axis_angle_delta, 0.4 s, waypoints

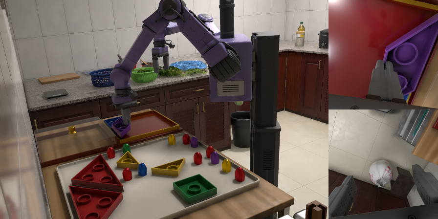R 400 -245 200, 0 0 -100, 36 93 0, 94. L 490 195 59, 0 0 -100, 81 58 0, 2. Base. Camera 94 1388 502, 18 -93 -31, -98 -16 -8

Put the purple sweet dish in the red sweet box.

right position: 0.0 0.0 0.0
left position: 0.1 0.1 -1.1; rotation: 0.38 -0.91 -0.17 0.1; gripper: 0.0
base: 0.0 0.0 0.0
